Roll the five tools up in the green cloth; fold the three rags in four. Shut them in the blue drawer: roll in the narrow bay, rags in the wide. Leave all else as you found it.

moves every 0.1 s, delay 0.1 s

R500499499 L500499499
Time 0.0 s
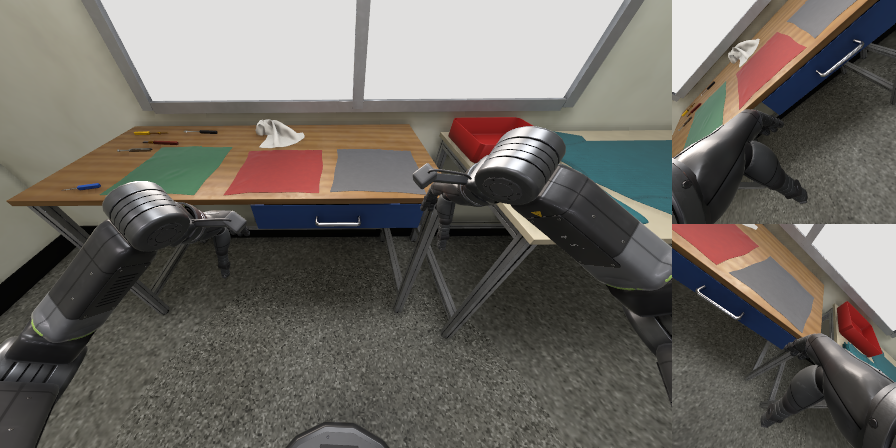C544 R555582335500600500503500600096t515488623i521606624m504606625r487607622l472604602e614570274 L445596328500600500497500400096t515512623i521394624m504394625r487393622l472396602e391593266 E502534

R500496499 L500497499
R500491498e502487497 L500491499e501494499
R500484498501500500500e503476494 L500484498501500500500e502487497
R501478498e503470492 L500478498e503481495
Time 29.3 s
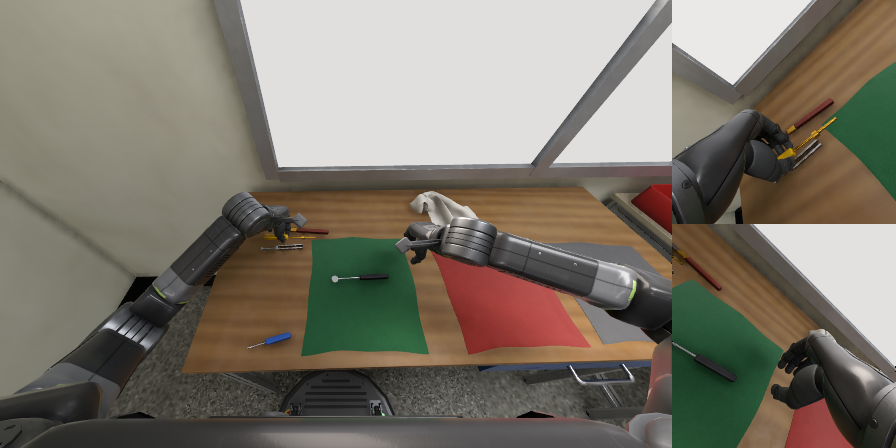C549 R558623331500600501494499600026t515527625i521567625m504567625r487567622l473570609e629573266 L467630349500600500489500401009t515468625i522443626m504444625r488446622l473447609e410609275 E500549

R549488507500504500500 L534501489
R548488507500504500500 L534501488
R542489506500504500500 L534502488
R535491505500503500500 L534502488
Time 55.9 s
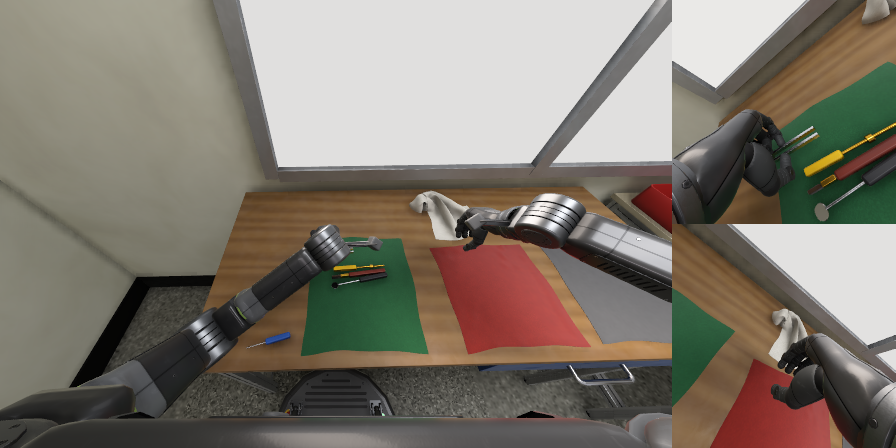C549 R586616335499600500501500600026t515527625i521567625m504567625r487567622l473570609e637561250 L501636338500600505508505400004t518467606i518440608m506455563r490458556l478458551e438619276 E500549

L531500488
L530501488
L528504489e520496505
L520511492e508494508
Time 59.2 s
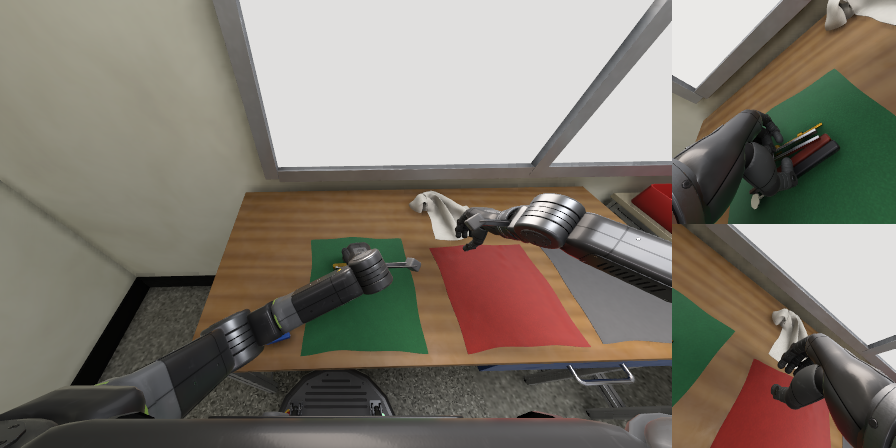C549 R586617335499600500501500600026t515527625i521567625m504567625r487567622l473570609e637561250 L521646331500600504509504401014t517474606i517432608m506457574r490460566l478460559e451619276 E500549

L499490500
L498482500
L497475500
L488474498
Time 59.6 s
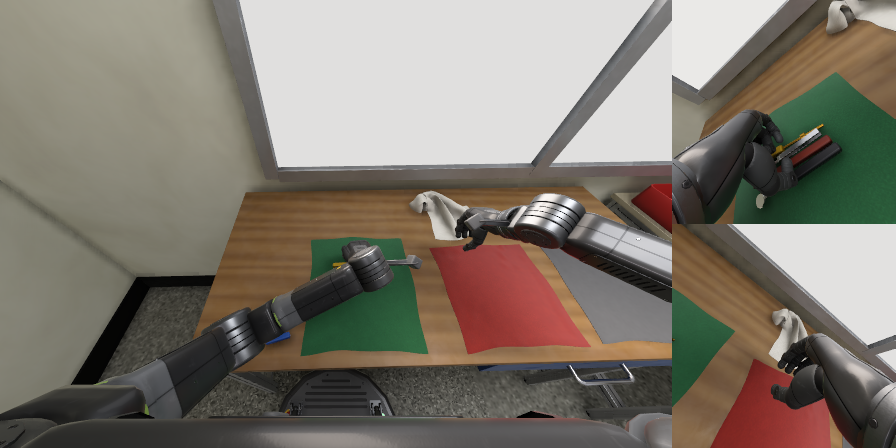C549 R586617335499600500501500600026t515527625i521567625m504567625r487567622l473570609e637561250 L520642331500600504509504401014t517474606i517432608m506457574r490460566l478460559e451619277 E500549

L473478495500498500500
L461487493e472502498
L456494492500497500500e466503495
L454498492500497501500
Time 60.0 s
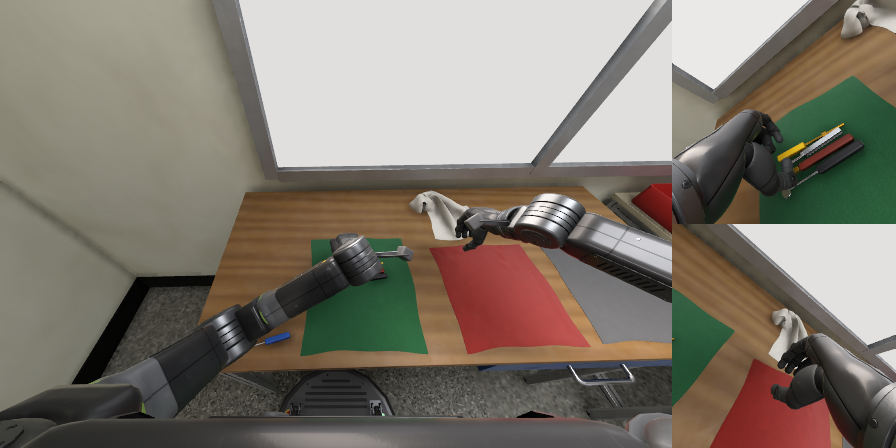C549 R586617335499600500501500600026t515527625i521567625m504567625r487567622l473570609e636561250 L511633329500600505511505401014t517474606i517432608m506457574r490460566l478460559e445619277 E500549

L454498493500497501500
L456498493499498500500
L455498492499498500500
L454499492500497500500
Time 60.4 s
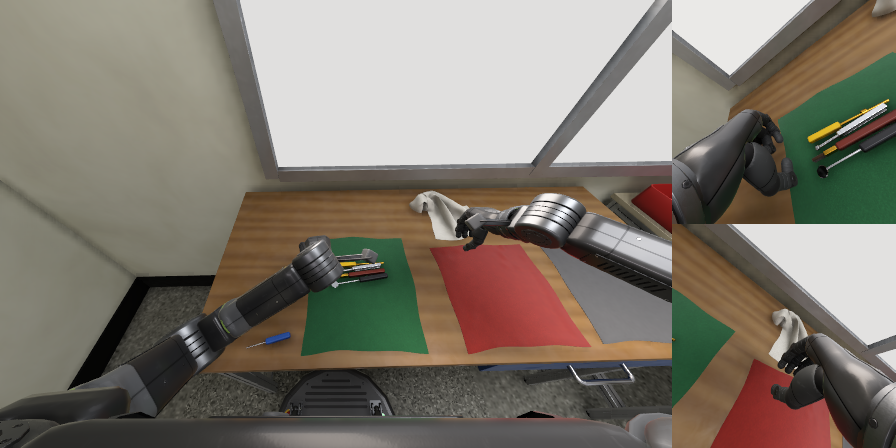C549 R586616335499600501501499600026t515527625i521567625m504567625r487567622l473570609e637561250 L492632326500600505515505401014t517474606i517432608m506457574r490460566l478460559e429620272 E500549

L455499492500497500500e461494483
L455499493500497501500
L455498493
L459499493500498500500
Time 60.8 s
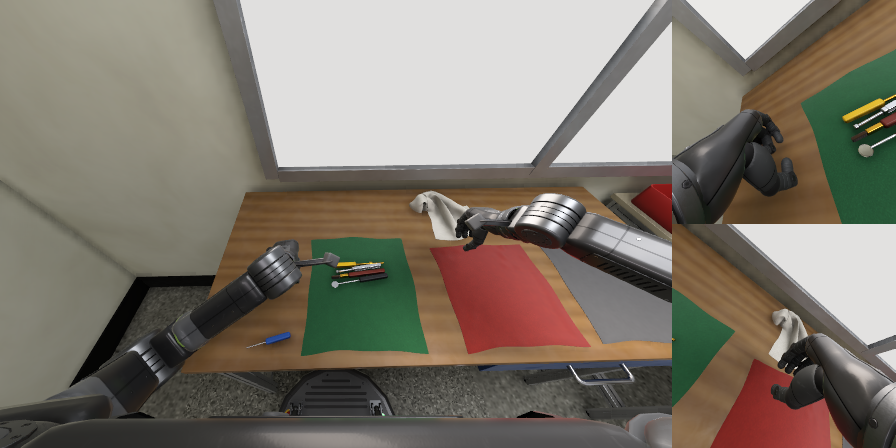C549 R587616335499600501501499600026t515527625i521567625m504567625r487567622l473570609e637561250 L472632323499600505519505402014t517474606i517432608m506457574r490460566l478460559e413618264 E500549

L464499494500498500500
L471499495500498500500
L479499497
L487499498499499500500
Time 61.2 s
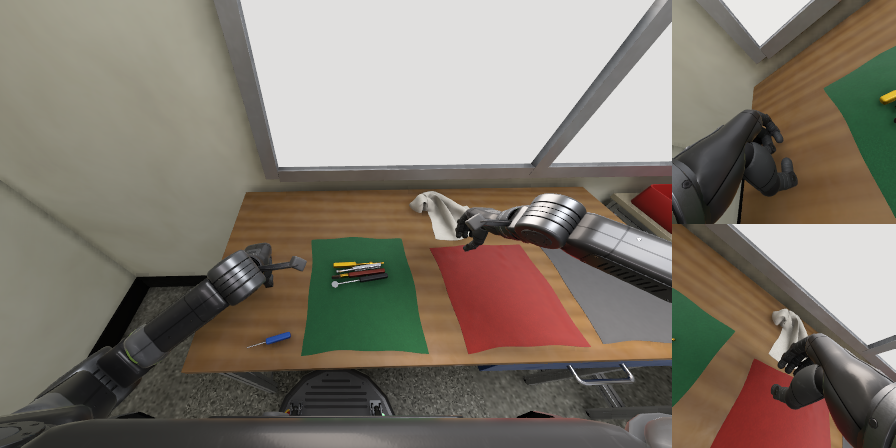C549 R587616335499600501501499600026t515527625i521567625m504567625r487567622l473570609e637561250 L456631320499600505522505403014t517474606i517432608m506457574r490460566l478460559e398613255 E500549

hold
L498500500
hold
hold
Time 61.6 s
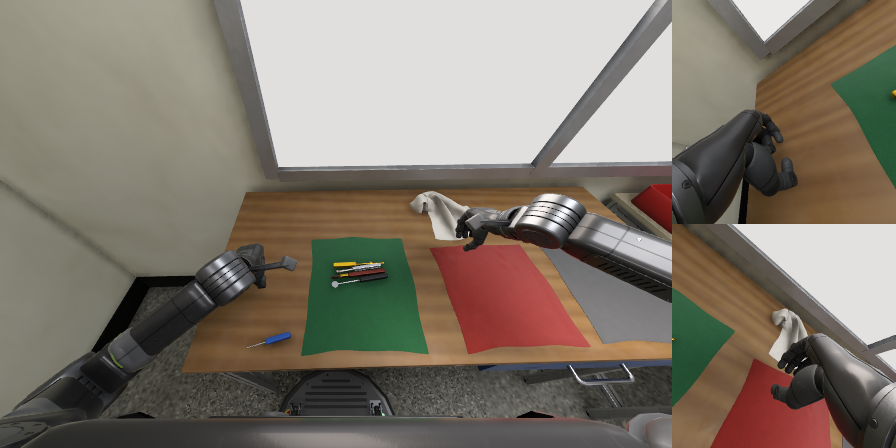C549 R587616335499600500501500600026t515527625i521567625m504567625r487567622l473570609e637561250 L454631320499600504523504403014t517474606i517432608m506457574r490460566l478460559e397612254 E500549

hold
B499500500
B492497500
R499499500 B479491500
B465486500
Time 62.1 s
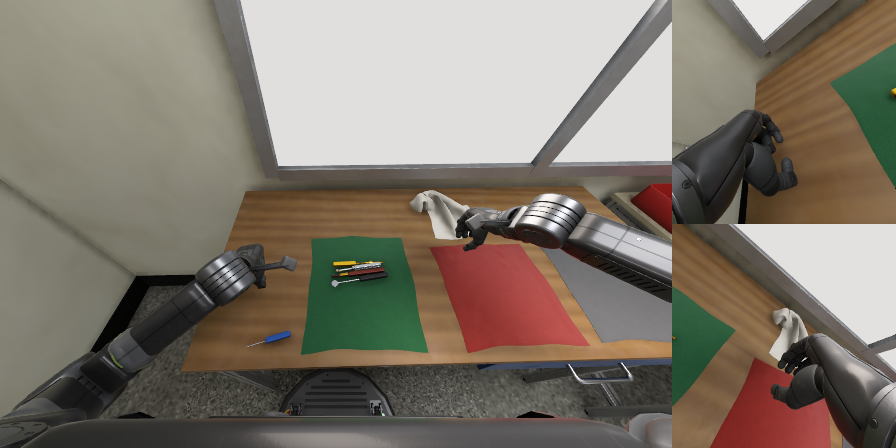C550 R587617334500600500501500600026t515527625i521567625m504567625r487567622l473570609e638561249 L454632319499600503523503403014t517474606i517432608m506457574r490460566l478460559e398612253 E500549

R503497493501501500500 B455483499
B451481499
B453482499
B460485500
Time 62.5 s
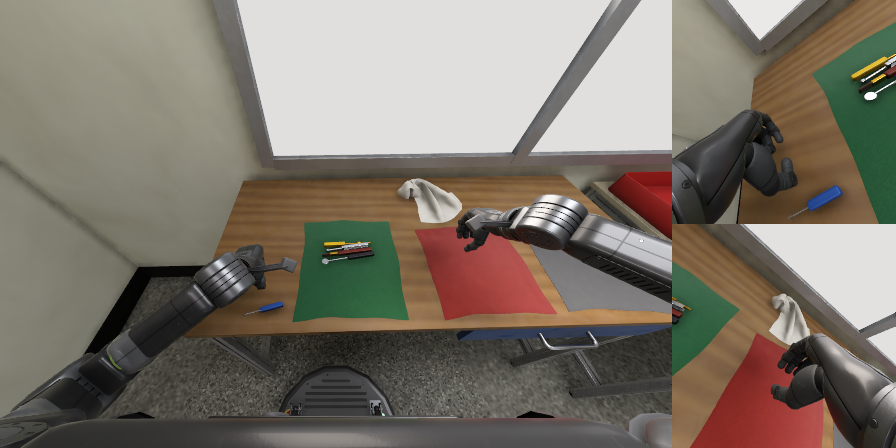C549 R587616335500600501502499600026t515527625i521567625m504567625r487567622l473570609e636560253 L454631320499600504523504403014t517474606i517432608m506457574r490460566l478460559e396612257 E500549

L498501505500500500500 B474490500
B488495500
hold
hold
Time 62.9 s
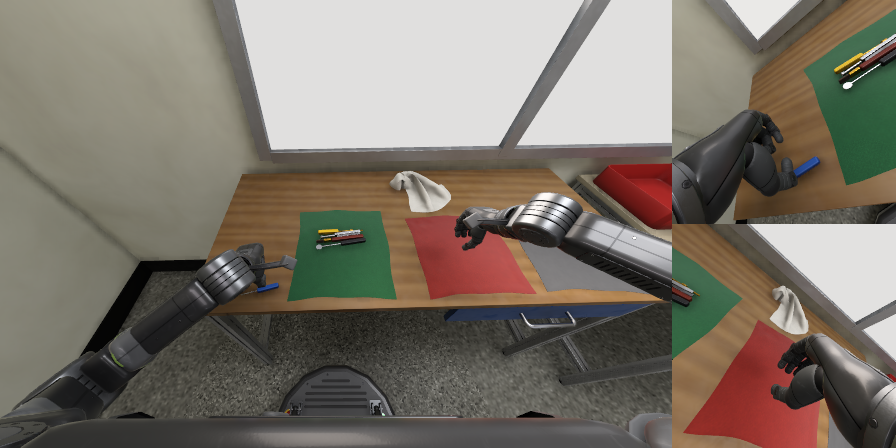C549 R586616337499600501502499600026t515527625i521567625m504567625r487567622l473570609e636561253 L453631321499600505523505403014t517474606i517432608m506457574r490460566l478460559e396612256 E500549

hold
L501498496
hold
hold
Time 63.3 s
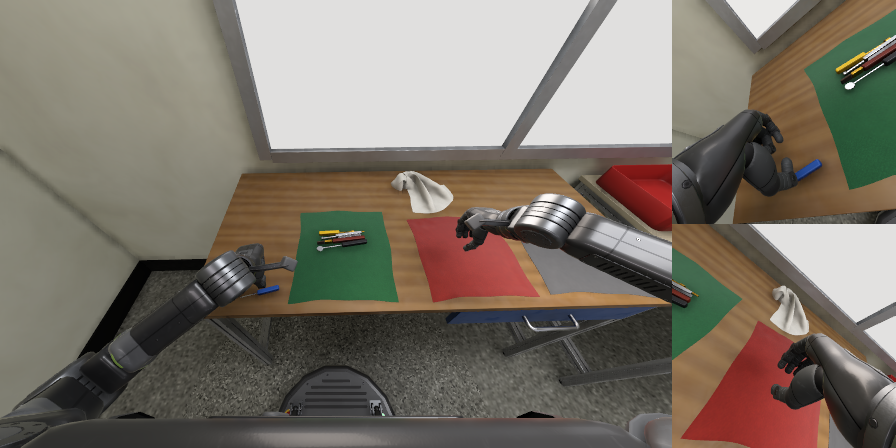C549 R587616335500600501502499600026t515527625i521567625m504567625r487567622l473570609e637561250 L454631320499600504523504403014t517474606i517432608m506457574r490460566l478460559e397612254 E500549

hold
hold
L499503500
L499506498500499500500
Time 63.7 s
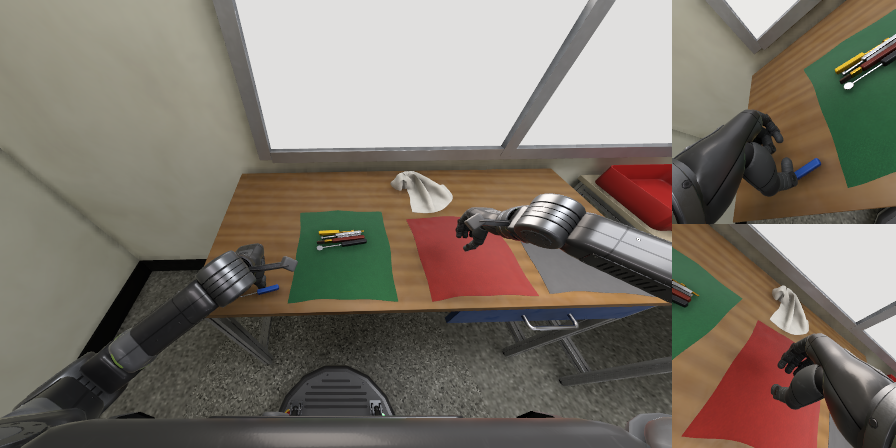C549 R587616335500600501502499600026t515527625i521567625m504567625r487567622l473570609e637561250 L454632320499600504523504403014t517474606i517432608m506457574r490460566l478460559e397612254 E500549

L498509496
L498512495500498500500
L497517494
L497520493500498500500
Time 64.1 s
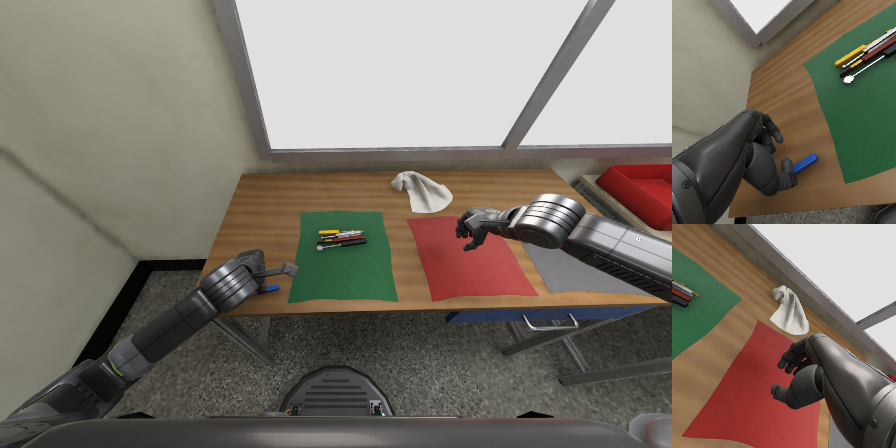C549 R587616335500600501502499600026t515527625i521567625m504567625r487567622l473570609e637561250 L454636318499600504525504403014t517474606i517432608m506457574r490460566l478460559e397613251 E500549

L497521494500498500500
L499521496500498499500
L499518498
L499516499
